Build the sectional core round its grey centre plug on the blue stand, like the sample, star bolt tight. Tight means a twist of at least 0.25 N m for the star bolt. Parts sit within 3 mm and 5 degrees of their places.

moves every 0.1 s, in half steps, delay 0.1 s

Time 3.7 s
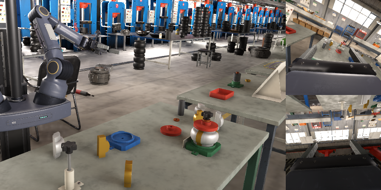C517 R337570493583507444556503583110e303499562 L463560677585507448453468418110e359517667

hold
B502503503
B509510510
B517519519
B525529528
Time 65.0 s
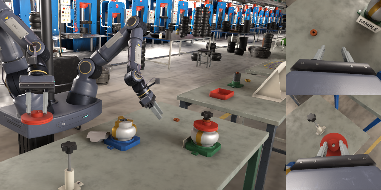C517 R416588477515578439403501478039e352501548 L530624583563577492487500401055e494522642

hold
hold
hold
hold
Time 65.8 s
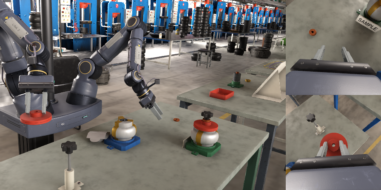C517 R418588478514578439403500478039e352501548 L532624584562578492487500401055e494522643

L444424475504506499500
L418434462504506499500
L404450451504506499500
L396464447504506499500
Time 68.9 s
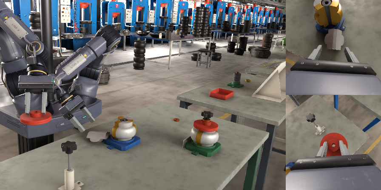C517 R418588478514578439403500478039e352501548 L452623537565575489468514406076e465532578

L516544501
L514540501
L510528502
L504516501
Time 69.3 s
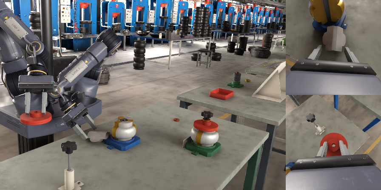C517 R418588477514578439403500478039e352501548 L455632537565575489469514406076e466536575

L502506502
hold
hold
L500498502500500500470
hold
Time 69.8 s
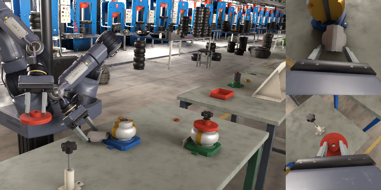C517 R418588478514578439403500478039e352501548 L455633536565575489468514406076e466537574

hold
hold
hold
hold
hold
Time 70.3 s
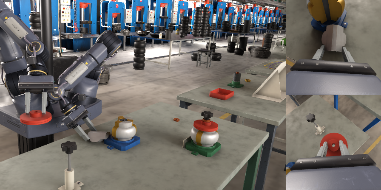C517 R418588477514578439403500478039e352501548 L455633536565575489468514406058e466537574

hold
L497478506500494508500e519492516
L497458507504486519500
L498448510506476534500
L497448516507470546500
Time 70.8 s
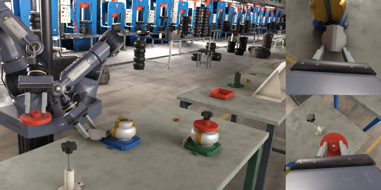C517 R418588477514578439403500478039e352501548 L454629537560580494472514405058e470535578

L498450520506466552500
L503450525503464556500
L506458530499464555500e580504581
L514464535496462554500
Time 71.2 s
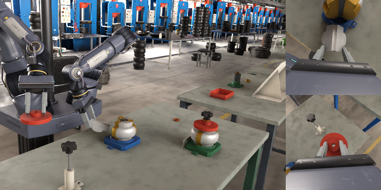C517 R418588477514578439403500478039e352501548 L454618541521597509494510401058e489532597

L517474538494464554500
L519478540490464553500
L521484541488464553500
L523490539484464552500
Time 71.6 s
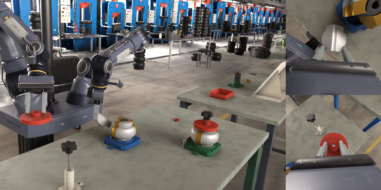C517 R418588477514578439403500478039e352501548 L457613548484599504514507401058e500534613

L523492537482464551500
L525492538478464551500
L526492536474464550500e532574630
L528494534472464548500
